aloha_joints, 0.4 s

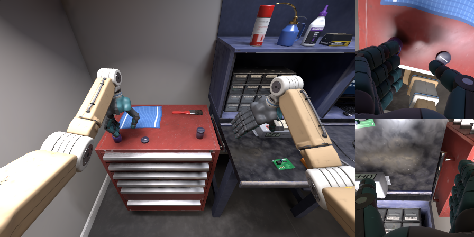R joints 41 34 81 33 -107 -83, 649 -389 121, 25 0 -97, 0 100 0, 156, tips 0 -96 181, 43 93 184, 14 93 184, -14 93 184, -43 93 184. L joints 58 20 54 20 -112 112, 677 282 108, -1 0 -100, 28 -96 0, 57, tips 0 42 180, 43 -40 183, 14 -40 183, -14 -40 183, -43 -40 183. Torso joints 651. Camera 110 -1 594, 79 0 -61, 0 -100 0
[1.015, 0.346, 0.948, 0.350, -1.952, 1.954, 0.36, 0.000, 0.042, 0.180, 0.043, -0.040, 0.183, 0.014, -0.040, 0.183, -0.014, -0.040, 0.183, -0.043, -0.040, 0.183, 0.720, 0.593, 1.407, 0.572, -1.863, -1.457, 1.00, 0.000, -0.096, 0.181, 0.043, 0.093, 0.184, 0.014, 0.093, 0.184, -0.014, 0.093, 0.184, -0.043, 0.093, 0.184, 0.651]

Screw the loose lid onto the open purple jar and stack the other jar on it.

[1.014, 0.295, 0.966, 0.322, -1.956, 1.366, 0.37, 0.000, 0.044, 0.180, 0.043, -0.040, 0.183, 0.014, -0.040, 0.183, -0.014, -0.040, 0.183, -0.043, -0.040, 0.183, 0.720, 0.593, 1.406, 0.572, -1.863, -1.457, 1.00, 0.000, -0.096, 0.181, 0.043, 0.093, 0.184, 0.014, 0.093, 0.184, -0.014, 0.093, 0.184, -0.043, 0.093, 0.184, 0.651]
